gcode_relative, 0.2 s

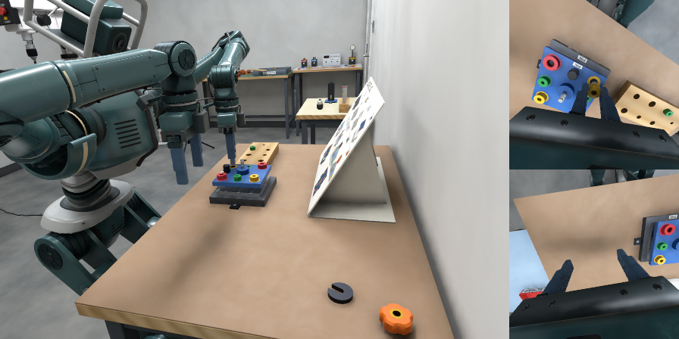R 359 -193 164, -1 0 -100, -10 99 0, 81. L 345 84 102, 0 0 -100, -26 97 -1, 21. Base. Camera 658 -741 395, -27 89 -37, 96 26 -7

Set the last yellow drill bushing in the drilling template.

T2 G91 G1 X-0.7 Y-0.9 Z-7.1 A-0.1 B0.5 C0.0 S0.5
